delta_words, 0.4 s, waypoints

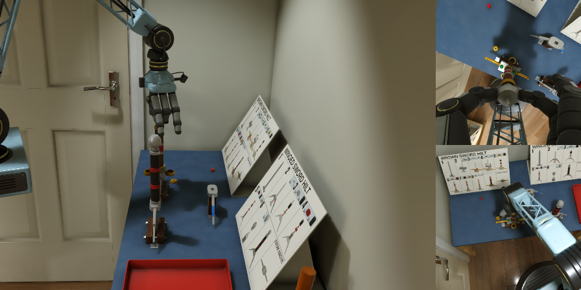R -177 511 1464, 0 100 0, 45 0 -89, 34, tips 0 -31 157, 30 95 176, 0 27 160, -30 100 175. Camera 791, 2 37 93, 100 -4 0

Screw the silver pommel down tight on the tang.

R right 0 cw 41 close 15t500507497i500500500m500488495r500500500
